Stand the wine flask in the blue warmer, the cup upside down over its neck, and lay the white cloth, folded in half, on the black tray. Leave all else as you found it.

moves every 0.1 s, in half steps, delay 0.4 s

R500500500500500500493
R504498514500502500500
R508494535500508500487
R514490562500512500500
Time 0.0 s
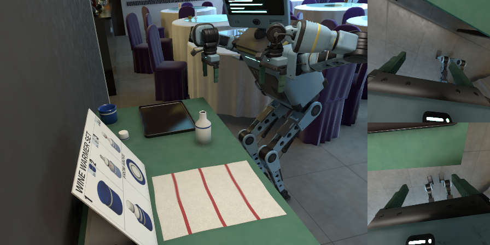C527 R528613595500600499463501593110e517571671 L584602521501600500462500593110e659562508

R518486583500516500487
R521484596502520499500
R523482599502520499488
R523484599502520499500e499486591
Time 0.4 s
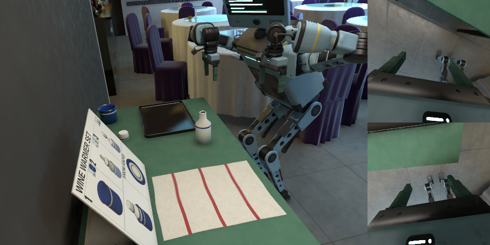C527 R530612601500600499466501594090e516571674 L584602520501600500462500593110e659562508

R522484597502520499494e504488590
R519486581502516499500e507490574
R514490558502512499500
R509496532
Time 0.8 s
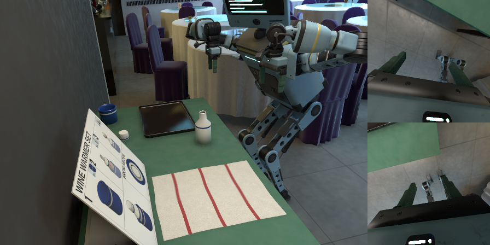C527 R534609621500600499480501598065e513569692 L584602521501600500462500593110e659562508

R503498512502502499500
hold
hold
hold
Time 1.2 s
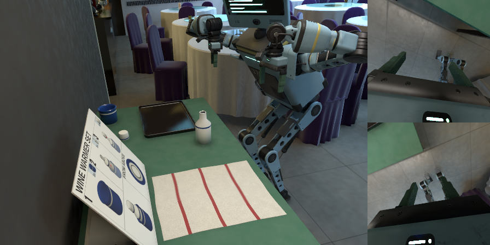C527 R538607637500600500491500600059e514567708 L584602521501600500462500593110e659562508

L500502500
R499502498e500496500 Le502496499
Re499492503 Le501490497
Re499488503 Le502484496
Re499486503 Le502482496
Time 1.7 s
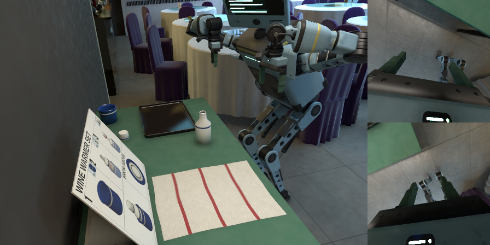C527 R538606638500600500491500600059e514567709 L584602521501600500462500593110e659562508

Re500484504 Le502480496
Re500482504 Le502476496
Re500480504 Le502474496
Re500480504 Le501474497
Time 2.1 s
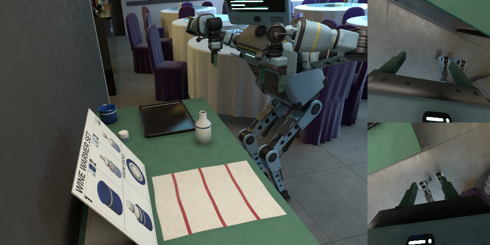C527 R538607637500600500491500600059e514565710 L584602521501600500462500593110e659560508

R501500502e500482504 Le501478497
Re502484503 L498500501e501480497
Re501486502 L499498498e500482500
R502498499e501490502 L500498500e500488500
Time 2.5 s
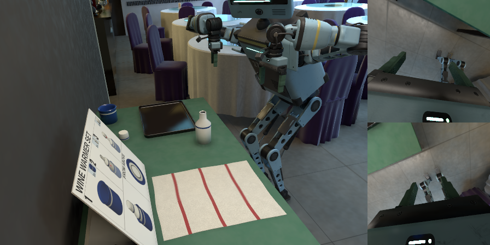C527 R537607637500600500491500600059e514561710 L584602521501600500462500593110e660555507

R502498499 Le500494500
hold
hold
hold
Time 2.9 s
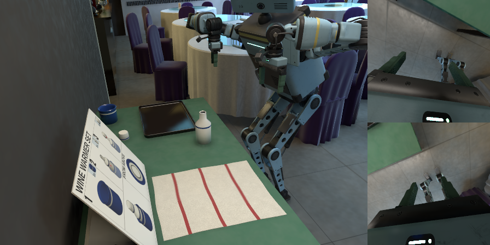C527 R538607638500600500491500600059e514557711 L584602521501600500462500593110e660550507

hold
L501498497
L504500495501498502500
L507500493501494502500
L509502492501494502500e512508500
L510502489503494501500e514506500
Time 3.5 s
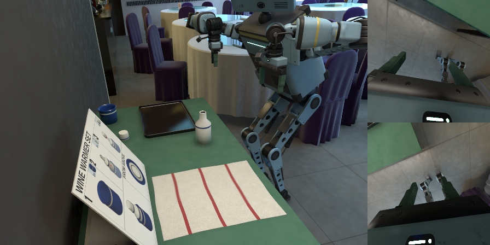C527 R538606637500600500491500600059e514556711 L584602521501600500462500593110e660550507

L510502489503492501500e513514499
L512506490504490502500e518524498
L514506489504490502500e518526498
L512506490504490502500e515528497
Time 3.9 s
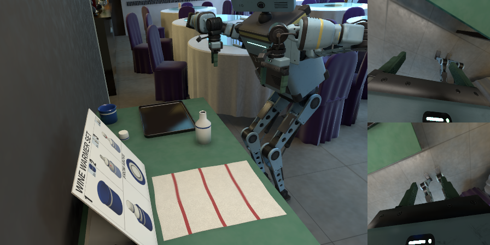C527 R538606637500600500491500600059e514556711 L586602519500600501459499591110e662552506

L511510491506492501500e514532496
L509512492507492503500e512534497
L507512496507492503500
L504514500508492502500
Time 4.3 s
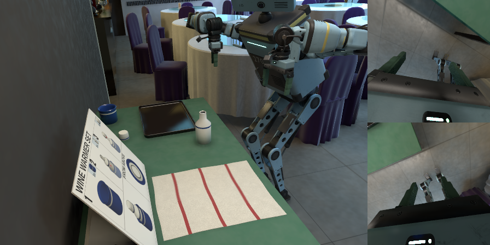C527 R538606637500600500491500600059e514556711 L589603516498600504452496588110e666557506

L498516501508494502500e496544493
L493516504506496501500e490542492
L489516509506498501500e485544491
L487514513507500500500e483544492
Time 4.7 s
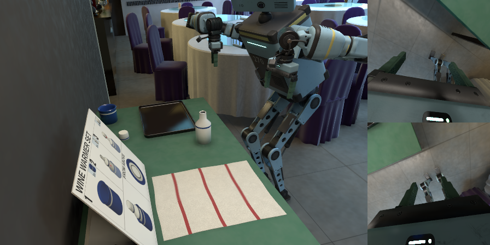C527 R538606637500600500491500600059e514556711 L590606515495599509447490584110e669564505

L484512515506502501500e475544490
Re501502502 L478508517504504500500e469534492
L475506521503506501500e464530492
L472500523500506500500e457524492
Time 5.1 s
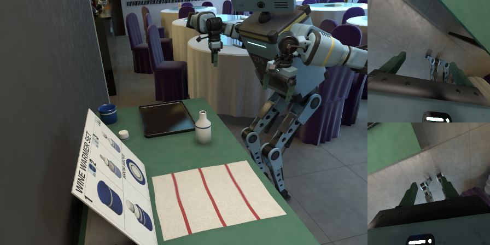C527 R538606637500600500491500600059e514556711 L589609517494599514445485582110e667574503

L470502524499508498500e457518492
L471498521499508498500e455512493
L471496521497508499500e452508495
L473492520494508499500e455502496
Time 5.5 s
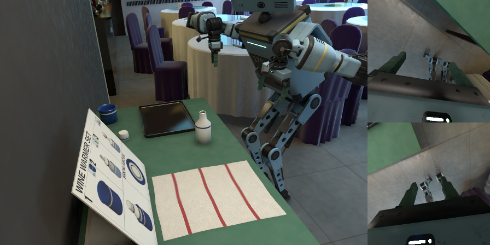C527 R538606637500600500491500600059e514556711 L584611521494598517448482583110e660582502

L474490519493508500500e456496498
L474490519492508498500e456492498
L478488517492508498500e461490499
L481486515492506498500e462490501
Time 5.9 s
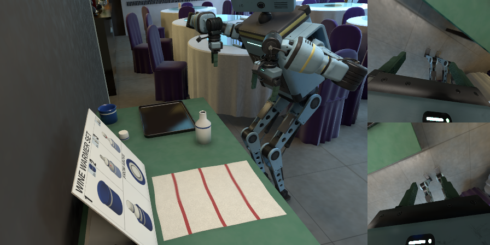C527 R538606637500600500491500600059e514556711 L578611525496599515453485587110e650585500

L483488514492506498500e465488501
L484488513490506499500e468484502
L487488509491504501500e479484501
L490490507493504500500e484488501
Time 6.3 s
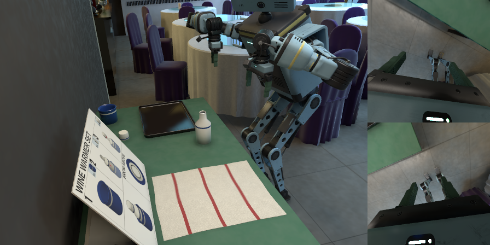C527 R538606637500600500491500600059e514556711 L572608529498600509458491590110e641583500

L492492505494502499500e482488502
L493496504496502498500e488492500
L497496502
L498498501498500501500
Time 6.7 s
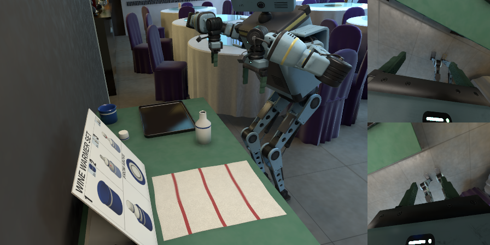C527 R538606637500600500491500600059e514556711 L569605531499600503461497592110e634580500

hold
hold
hold
B501501501
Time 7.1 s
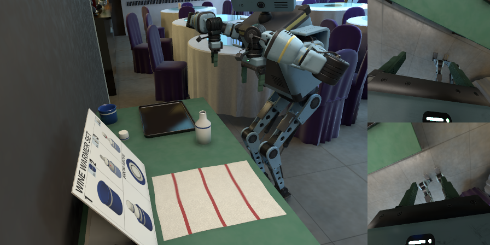C527 R538606637500600500491500600059e514556711 L568604532500600500462500593110e631578500

B506504504
B513509508
B519514513
B525519517
B531523521
R499500498 B536527524
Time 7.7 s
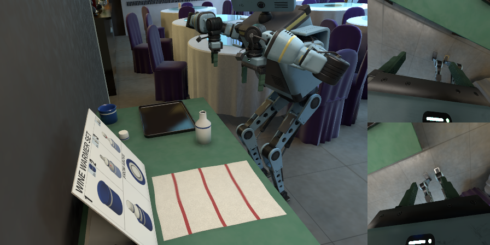C527 R538606636500600500491500600059e513556709 L568604531500600500462500592110e631578499

B540530527
B543533529
B546536531
B548537533
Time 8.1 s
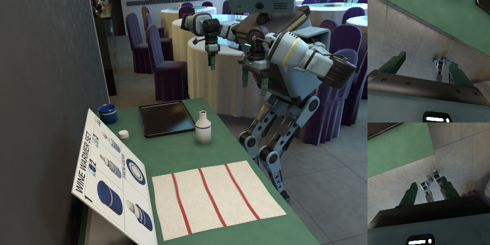C527 R531606620500600500486500599059e504556692 L567604517500600500457500590110e632578488

B549539535
B550539534
B550538533
B548537533
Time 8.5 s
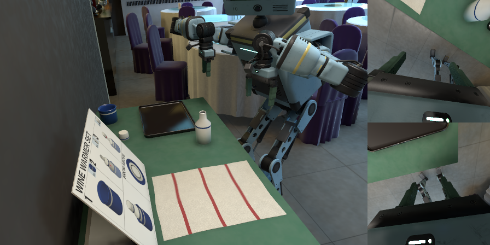C527 R522606591500600500477500597059e489556660 L567604491500600500449500586110e635578468

B546536532
B543533530
B539530527
B535527524
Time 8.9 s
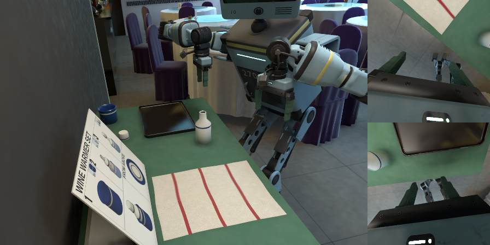C527 R515606550500600500466500594059e472556610 L571605456500600500440500580110e642578439

B530523521
B526519518
B520514513
B513509508
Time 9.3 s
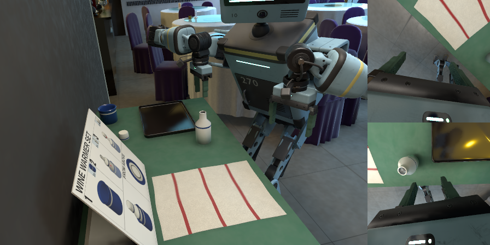C527 R513606523500600500459500591059e466556584 L576605434500600500433500575110e647578425

B506505504
hold
hold
hold
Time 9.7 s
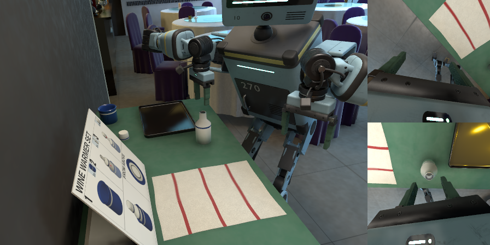C527 R512607503500600500453500589059e462556561 L581605417500600500429500571110e652578412

hold
hold
hold
hold
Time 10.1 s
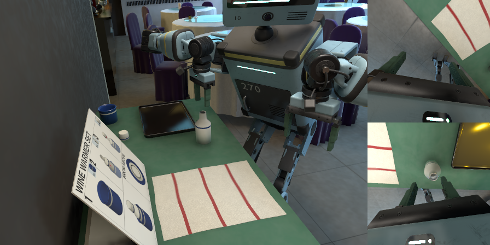C527 R513606502500600500453500588059e463556560 L582604417500600500429500570110e652578412

R501522508
R501544516
R501562520
R501570518
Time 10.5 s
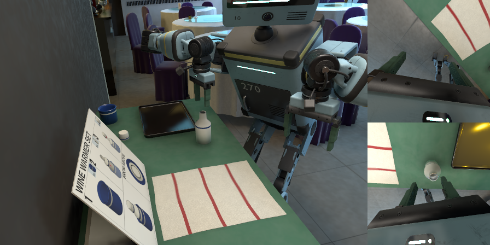C527 R513606502500600500453500588059e463556560 L581604417500600500429500570110e652578412

R500562510
R500542502e496518501
R500522500
hold
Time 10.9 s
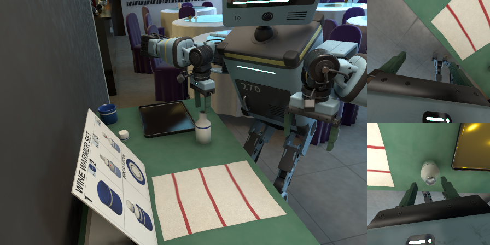C527 R513617505500600500453500588059e461561562 L581604417500600500429500570110e652578412

hold
hold
R500500500500500500464
hold
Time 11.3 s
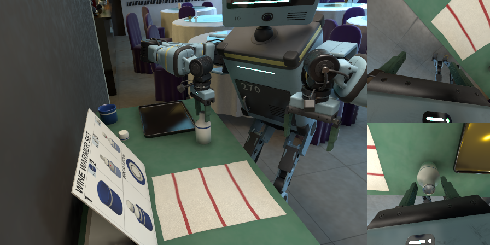C527 R513625506500600500453500588059e460566562 L581604417500600500429500570110e652579412

hold
hold
hold
hold
R498488500500502500493 L489506496500496500496
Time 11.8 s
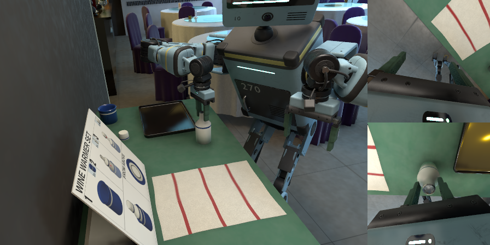C527 R513625506500600500453500588037e460566562 L581604417500600500429500570110e652579412

R492466503500502500504 L472514491500488500500e481492495
R470454515500506500500 L450524482500480500492e464486492
R438460531500510500500 L431532475500472500500e445488489
R416470543500510500500 L418538472500466500491e435498489
R405474549500510500500 L411540469500464500500
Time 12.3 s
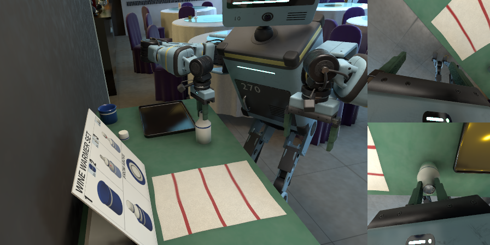C527 R513624506500600500454500589029e460565562 L581605416500600500428500570106e652579412

R405476549500510500500 L411540469500464502492
R407476549500510500500 L414542470498464502500
R407476549500510500500e510508583 L416542470498464500492
R405476549500510500500e514502571 L416540470500462502500
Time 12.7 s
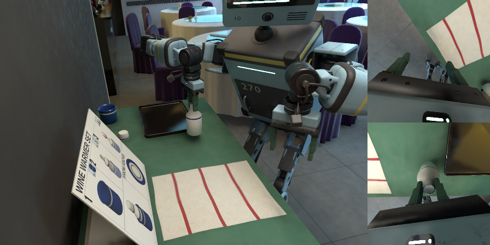C527 R501616512500600500459500591029e458563576 L567612411501600500416500554089e641577409

R405476549500510502500 L422536473500464502491
R405476549500510502500 L433534477498464502500
R407478549500510500500 L446534481498464500492
R407476549500510500500 L453530484500464500500
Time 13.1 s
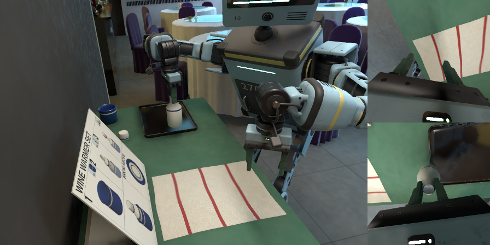C527 R480610523501600500466500594029e459565596 L548621404501600500404501529073e623580409

R407476547500510502500 L452536482500470502500
R405476547500510502500 L444550479500478502500
R405476547500510500500e506494511 L448556483498484500500
R405476547500512500500e503490506 L466550490498486500500e467514518
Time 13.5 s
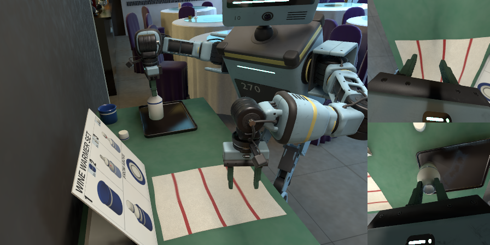C527 R459605533501600500473500596029e462567609 L533629399500600500400500502056e608583412

R407476549500510502500e499492496 L487532494498490502500
R409476546500510502500e496494489 L497512496500496502500
R407476547500512502500e492486477
R403480547500516502500
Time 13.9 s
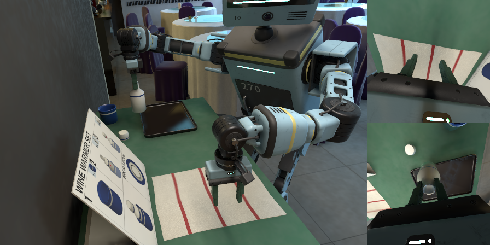C527 R438600544501600500481501598029e464568613 L522639395500600500401501483056e596587416

R404490545500516502500
R410502542500512502500 L500498500
R429516535
R457528520502504502500
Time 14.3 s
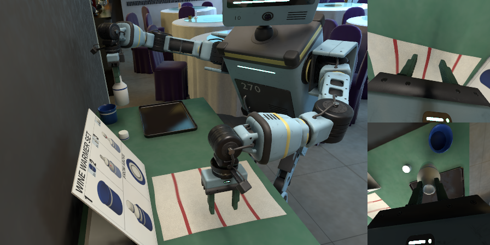C527 R417595555501600499489501599029e463566611 L520643394500600500402500478056e594588417

R481526505
R494512499
hold
hold
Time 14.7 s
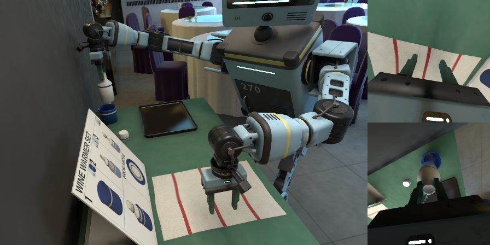C527 R398596564501600499498501600029e461564603 L520643394500600500402500479056e594588417

hold
hold
R499516506
R500534512
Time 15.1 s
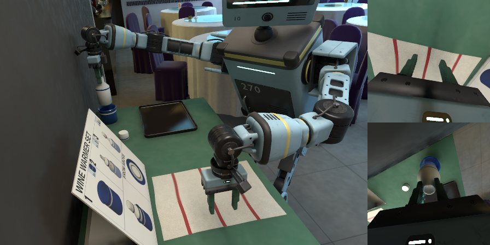C527 R396599565500600500499500600029e460565601 L520643394500600500402500479056e594588417

R500550510
R501556504
R502560500
R500560500
R500554500
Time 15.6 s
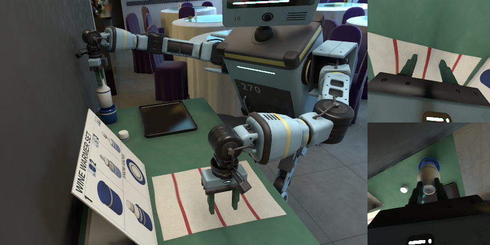C527 R395606567500600500499500600029e461568604 L520643394500600500402500479056e594588417

R500546502
R502532502
R502520500
R500508500
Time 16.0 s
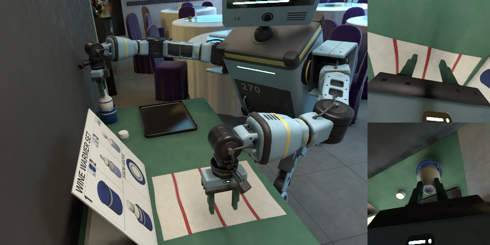C527 R395618567500600500499500600029e461572606 L520643394500600500402500479056e594588417

hold
hold
R498500500
hold
